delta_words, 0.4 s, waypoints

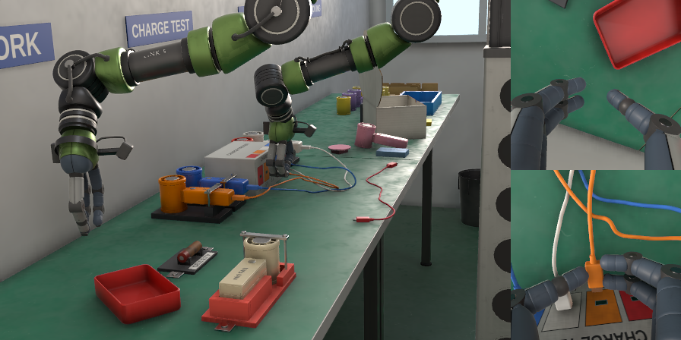R 47 426 1623, -2 100 -5, -37 -5 -93, 12, tips 0 -16 128, 12 13 130, -12 13 130. L -290 346 1086, 1 100 0, -1 0 -100, 24, tips 0 21 146, 12 -20 146, -12 -21 147. Base. Camera 1263, -1 24 97, 100 5 0

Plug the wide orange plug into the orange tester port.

R left 11 up 3 away 1 tipaway 2 tipleft 1 close 12t500507496i500492496m500492496 L right 0 open 1t500499500i500500501m500500500 B500500500
